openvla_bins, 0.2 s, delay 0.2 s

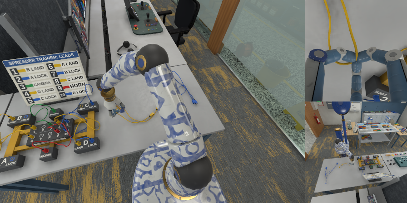R -221 68 845, 0 59 81, -96 23 -17, 0, tips 0 -8 131, 7 5 132, -5 4 131. Base. Camera 1585, 0 -58 -81

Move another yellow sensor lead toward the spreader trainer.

124 132 131 130 127 125 0 128 128 128 128 128 128 128 128 128 128 128 128
